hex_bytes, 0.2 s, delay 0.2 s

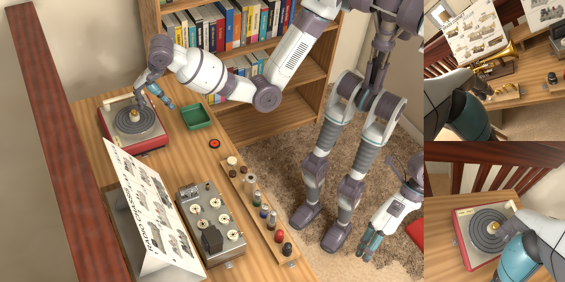R -210 1205 1239, 31 94 -13, -84 33 42, 119, tips 21 -14 152, 30 130 154, 6 130 155. L 463 1192 680, 0 100 0, 68 0 73, 119, tips 21 14 152, 30 -130 154, 6 -130 154. Base. Camera 1404, 0 75 66, 100 0 0

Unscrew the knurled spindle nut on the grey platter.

8828F175F70385B9FA000800800800800800800800800800800800800800800800000800800800800800800800800800800800800
